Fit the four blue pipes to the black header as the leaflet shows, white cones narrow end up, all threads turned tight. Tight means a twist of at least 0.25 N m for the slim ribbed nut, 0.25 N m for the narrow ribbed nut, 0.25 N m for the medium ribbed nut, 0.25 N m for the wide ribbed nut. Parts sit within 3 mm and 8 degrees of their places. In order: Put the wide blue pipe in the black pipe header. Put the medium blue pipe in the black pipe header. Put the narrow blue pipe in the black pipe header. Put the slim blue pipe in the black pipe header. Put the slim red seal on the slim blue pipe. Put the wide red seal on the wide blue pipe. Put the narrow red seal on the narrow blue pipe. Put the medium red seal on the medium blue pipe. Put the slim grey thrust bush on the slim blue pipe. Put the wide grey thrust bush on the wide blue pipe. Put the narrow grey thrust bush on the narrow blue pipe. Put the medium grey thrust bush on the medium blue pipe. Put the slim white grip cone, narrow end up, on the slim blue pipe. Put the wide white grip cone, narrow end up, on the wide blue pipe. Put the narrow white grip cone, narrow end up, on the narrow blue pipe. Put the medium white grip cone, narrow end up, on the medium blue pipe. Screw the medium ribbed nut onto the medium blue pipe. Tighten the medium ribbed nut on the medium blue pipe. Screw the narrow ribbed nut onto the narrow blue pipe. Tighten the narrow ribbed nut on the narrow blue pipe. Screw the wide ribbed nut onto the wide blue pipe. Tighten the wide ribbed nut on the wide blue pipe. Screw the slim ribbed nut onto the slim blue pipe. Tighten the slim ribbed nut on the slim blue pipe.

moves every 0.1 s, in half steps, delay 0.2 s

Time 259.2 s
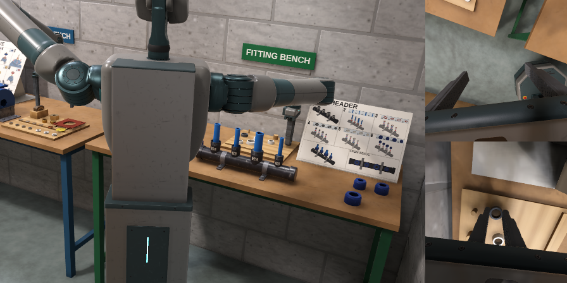C521 R603676720500600500461500408028e608593636 L345642682500600500600500507128e323535609

R437406435500476500500
R424412422500472500500
R417418414498470500500
R413424408498466500500
R411428406498464502500
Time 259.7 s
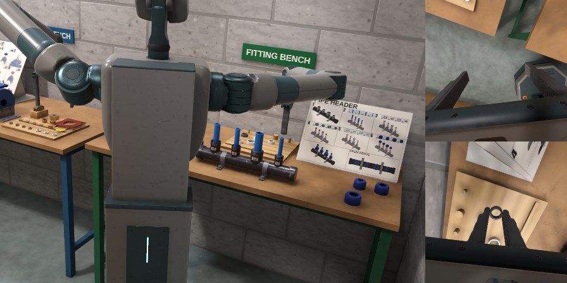C521 R593659710501600501475501403028e615585628 L345642682500600500600500507128e323535609

R406434403498462502500
R406438403498462502500
R404442401498462500500
R404446401498460500500
R404450399496460500500
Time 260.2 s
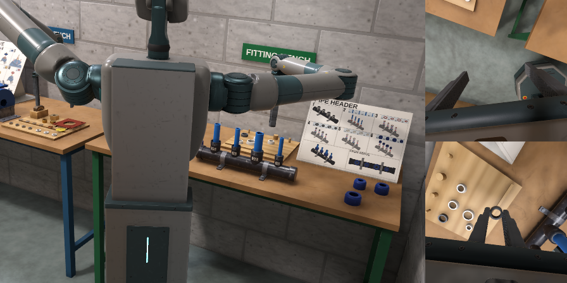C521 R573645689500600501502501400028e621581617 L345642682500600500600500507128e323535609

R402454399496460500500e498480502
R402456399498462500500e495478508
R400462397498462500500e489474517
R400468397498464502500
R404478401496466502500
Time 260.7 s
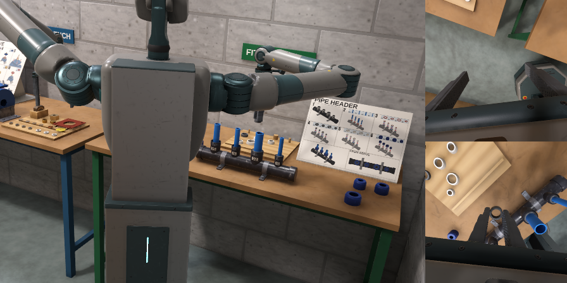C521 R554635669501600501528501404028e621577617 L345642682500600500600500507128e324535609

R415492412498468502500
R430506427498470500500
R452516449498474500500
R472520468498478502500
R487516485498486502500
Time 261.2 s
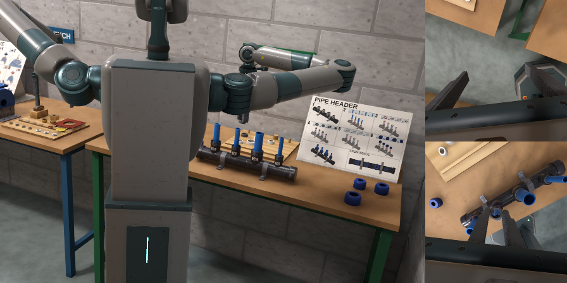C521 R540634654501600501547501412028e618574621 L345642682500600500600500507128e324535609

hold
R498502496
hold
hold
R498502498
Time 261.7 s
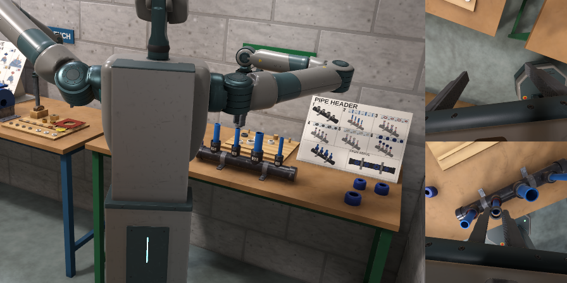C521 R537636651500600500554500416028e617575623 L345642682500600500600500507128e324535609

R498506498
R498512498
R500516498
R500518498
R500522498
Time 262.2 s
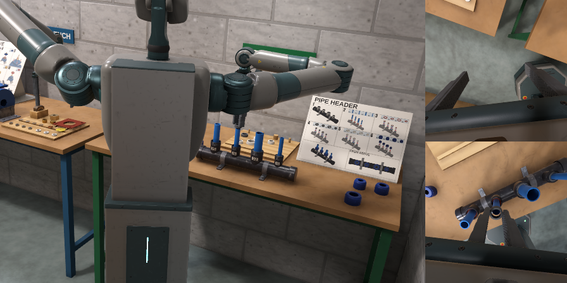C521 R537638651500600500554500416028e617576624 L345642682500600500600500507128e324535609

R500536498
R500554498
R502574498
R502584498e500534502
R500576498
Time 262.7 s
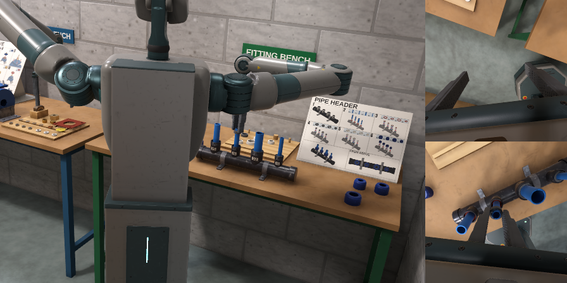C521 R537645651500600500554500416028e617579624 L345642682500600500600500507128e324535609

R500558498
R500536498
R500522498
hold
hold
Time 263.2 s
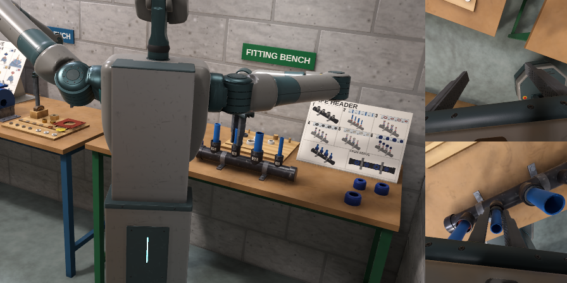C521 R537658651500600500554500416028e617585624 L345642682500600500600500507128e324535609

hold
hold
R500498498500500500513
hold
hold
